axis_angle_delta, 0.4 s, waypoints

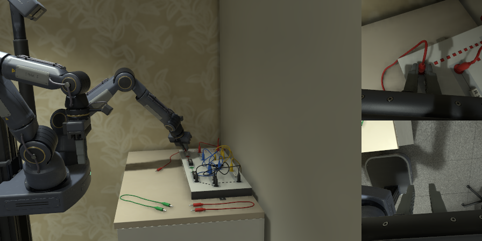R 247 -390 1065, 0 0 -100, -1 -100 0, 25. L 626 372 860, 32 57 -76, 88 -48 0, 11. Base. Camera 462 -1405 1371, 8 98 -20, 100 -9 -3

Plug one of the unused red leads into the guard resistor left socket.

right position: -0.1 -0.1 0.0
left position: 0.0 0.0 0.0; rotation: -0.69 0.42 -0.59 0.7; gripper: 2.5
base: 0.0 -0.1 0.0
